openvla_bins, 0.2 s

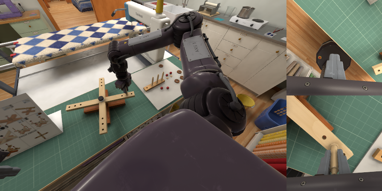R -119 -34 656, 0 58 81, 42 -74 53, 13. L -420 244 307, -1 58 81, 27 -78 56, 0. Base. Head -44 54. Camera 656, 0 -58 -81

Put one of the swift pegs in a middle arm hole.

128 128 128 128 128 128 83 128 128 128 128 128 128 0 128 128 128 128 128
